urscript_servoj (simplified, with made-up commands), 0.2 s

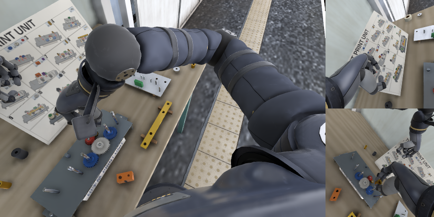R joints 76 20 -65 131 66 -88 43, 354 54 1031, 0 0 -100, 48 88 0, 8, tips 14 35 124, 23 56 125, 6 59 125, -10 43 56, -22 41 51. L joints 71 54 -51 124 63 -92 49, 509 201 1052, 0 0 -100, -98 17 0, 11, tips 18 -29 106, 18 -65 108, 7 -44 74, -10 -40 66, -22 -39 60. Torso joints 671. Base. Head -25 57. Camera 125 -29 1369, 49 -23 -84, -42 -91 0
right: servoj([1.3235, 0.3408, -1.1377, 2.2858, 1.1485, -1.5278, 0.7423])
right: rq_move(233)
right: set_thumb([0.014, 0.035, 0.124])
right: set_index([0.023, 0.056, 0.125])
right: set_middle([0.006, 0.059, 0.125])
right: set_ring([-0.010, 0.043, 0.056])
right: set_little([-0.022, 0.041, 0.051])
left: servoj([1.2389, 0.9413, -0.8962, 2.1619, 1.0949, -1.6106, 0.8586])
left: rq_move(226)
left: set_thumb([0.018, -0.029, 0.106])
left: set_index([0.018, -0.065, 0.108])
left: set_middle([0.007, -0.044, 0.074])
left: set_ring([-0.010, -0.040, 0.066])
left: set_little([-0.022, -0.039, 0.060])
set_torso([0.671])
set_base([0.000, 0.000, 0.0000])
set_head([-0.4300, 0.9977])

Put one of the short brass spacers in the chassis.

right: servoj([1.3156, 0.2187, -1.1924, 2.2357, 1.1345, -1.4866, 0.6771])
right: rq_move(255)
right: set_thumb([0.016, 0.050, 0.119])
right: set_index([0.021, 0.047, 0.122])
right: set_middle([0.006, 0.052, 0.121])
right: set_ring([-0.011, 0.042, 0.056])
right: set_little([-0.021, 0.041, 0.051])
left: servoj([1.2378, 0.9431, -0.8951, 2.1620, 1.0959, -1.6086, 0.8578])
left: rq_move(227)
left: set_ring([-0.010, -0.041, 0.065])
left: set_little([-0.021, -0.039, 0.059])
set_base([0.000, 0.000, -0.0002])
